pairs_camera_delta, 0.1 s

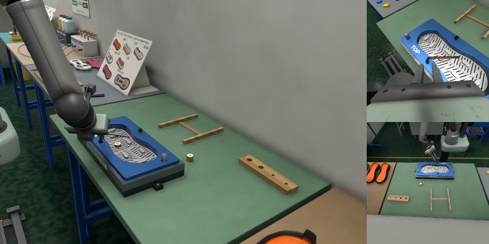R -265 39 933, 0 35 94, 100 5 -1, 20. Base. Camera 538, 4 -91 -42

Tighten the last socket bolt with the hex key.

position x=-1 y=+6 z=+16 rotation rx=+0.0 ry=-0.4 rz=+0.2 | base forward=+0 left=+0 turn_left=+0.0
